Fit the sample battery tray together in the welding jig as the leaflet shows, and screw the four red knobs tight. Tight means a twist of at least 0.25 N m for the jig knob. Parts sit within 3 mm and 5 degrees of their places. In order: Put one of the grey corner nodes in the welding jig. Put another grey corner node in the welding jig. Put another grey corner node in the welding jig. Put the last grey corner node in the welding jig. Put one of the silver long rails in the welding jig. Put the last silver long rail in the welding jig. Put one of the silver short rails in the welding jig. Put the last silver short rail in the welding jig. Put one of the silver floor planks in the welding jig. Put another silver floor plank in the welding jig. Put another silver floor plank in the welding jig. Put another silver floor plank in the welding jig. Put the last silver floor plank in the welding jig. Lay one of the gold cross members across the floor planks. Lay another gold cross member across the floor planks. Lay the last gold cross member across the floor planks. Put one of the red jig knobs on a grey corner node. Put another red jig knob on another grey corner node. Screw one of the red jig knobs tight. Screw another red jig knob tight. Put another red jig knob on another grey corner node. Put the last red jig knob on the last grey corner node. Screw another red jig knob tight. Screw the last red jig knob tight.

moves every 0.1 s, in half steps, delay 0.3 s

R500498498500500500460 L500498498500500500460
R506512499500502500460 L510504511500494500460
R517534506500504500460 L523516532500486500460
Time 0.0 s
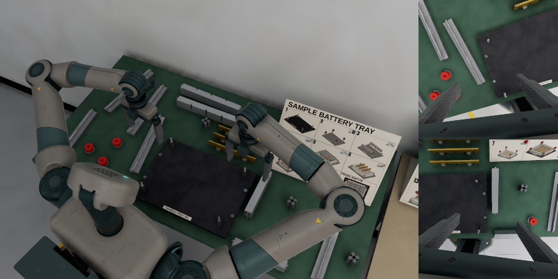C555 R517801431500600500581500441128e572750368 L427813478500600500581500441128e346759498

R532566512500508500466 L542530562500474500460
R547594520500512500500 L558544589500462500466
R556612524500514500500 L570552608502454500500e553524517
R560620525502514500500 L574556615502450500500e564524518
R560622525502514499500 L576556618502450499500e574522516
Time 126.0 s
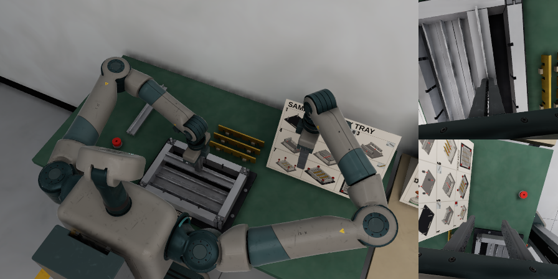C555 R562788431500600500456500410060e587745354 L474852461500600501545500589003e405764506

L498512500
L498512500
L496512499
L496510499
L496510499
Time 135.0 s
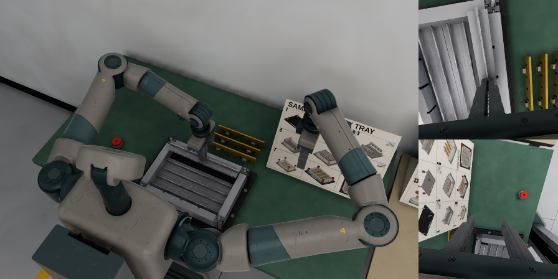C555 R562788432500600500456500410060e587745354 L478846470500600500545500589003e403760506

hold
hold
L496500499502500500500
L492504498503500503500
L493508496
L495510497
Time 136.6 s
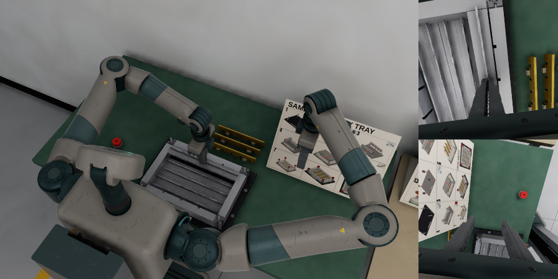C555 R562788431500600500456500410060e587745354 L478851469500600500545500589003e404763506

L498510501
L498510501
L500512502
L500512502
L500512500
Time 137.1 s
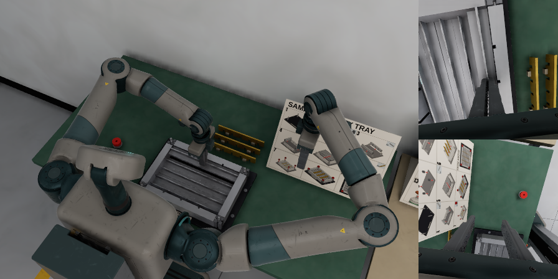C555 R563788431500600500456500410060e587745354 L478854470500600500545500589003e404765506

L498510500
L498512500
L498512500
L498512500
L498512500
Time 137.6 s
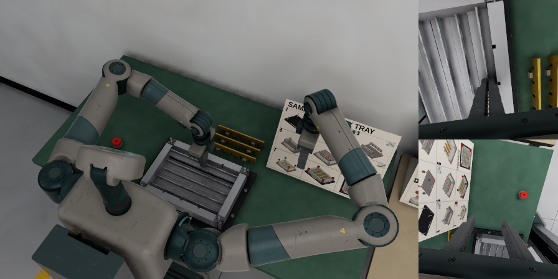C555 R562788431500600500456500410060e587745354 L478857470500600500545500589003e404768506

L496512499
L496510499
hold
hold
L498498500500500500510
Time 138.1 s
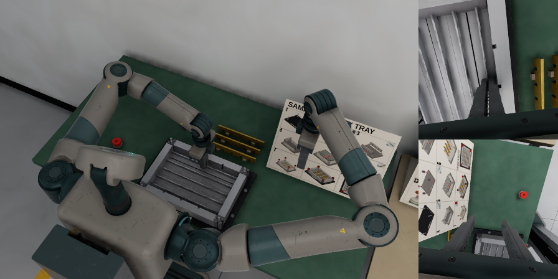C555 R563788431500600500456500410060e587745354 L478860470500600500545500589003e405770506

L498496500500500500509
L498488500
L498478500
L498458500e496470501
L502440500e498458500
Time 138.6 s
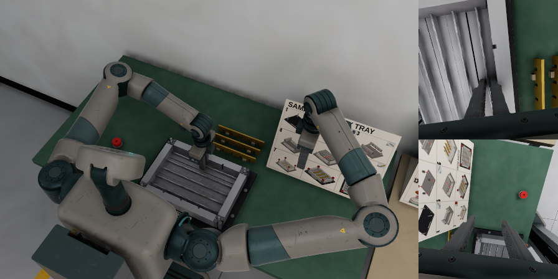C555 R563788431500600500456500410060e587745354 L478860470500600500545500589012e405770506

L518424511e507450496
L539422526
L569444546
L590470559
L605492567
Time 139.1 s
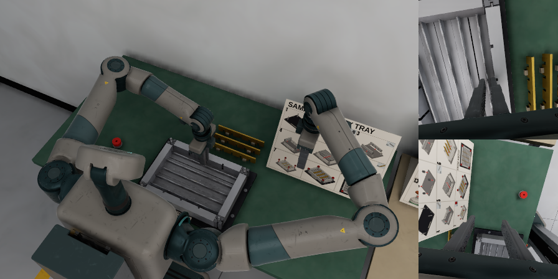C555 R562788431500600500456500410060e587745354 L480850471500600500545500589012e404764506

L605500567500500498539
L588502559
L569500546
L540498529
hold
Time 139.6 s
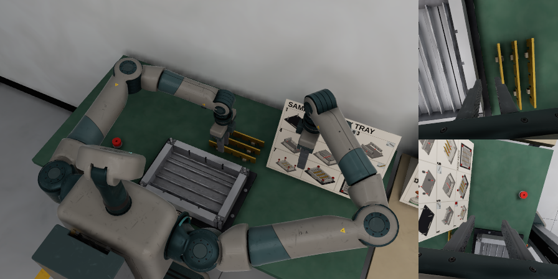C555 R563789431500600500456500410060e587745354 L500845484499600499545501589045e416762502

hold
hold
hold
L498518500500500500480
L498538500
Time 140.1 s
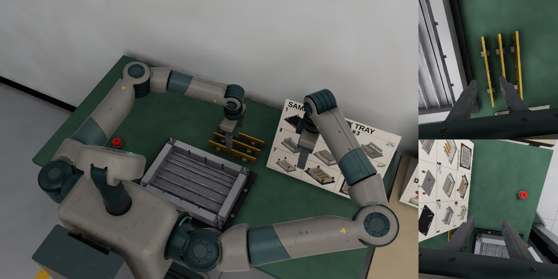C555 R562788431500600500456500410060e587745354 L507845489500600500545500589051e423764499

L496562499
L496572501
L496568501
L498558500
L498540500
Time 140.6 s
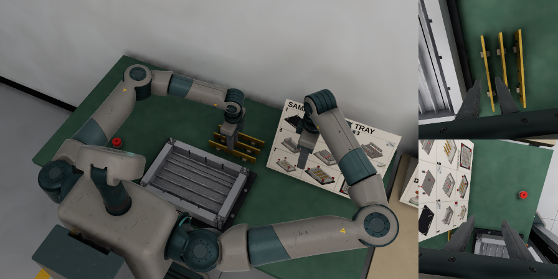C555 R563788431500600500456500410060e587745354 L507852489500600500545500589031e424767498

L497528497
L498514500
hold
L498500500
L497498497500500500468
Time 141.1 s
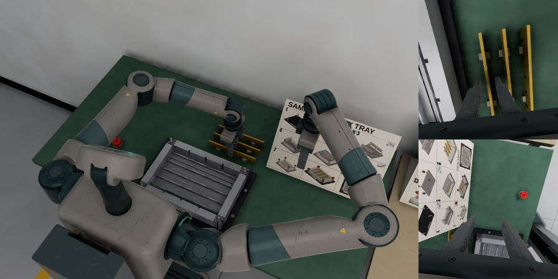C555 R563788431500600500456500410060e587745354 L507862489500600500545500589031e424774498

hold
hold
L498498500
hold
hold
